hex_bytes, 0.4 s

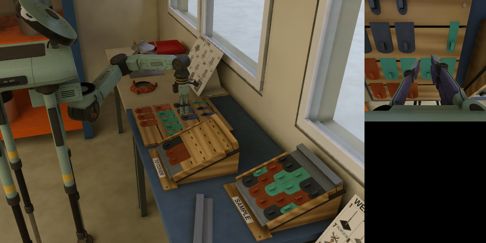R 1 848 1586, 3 100 0, 28 -1 -96, 26. Base. Camera 942, 0 50 86, 100 0 0

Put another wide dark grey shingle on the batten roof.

94655B9A58167AA801C79800800800
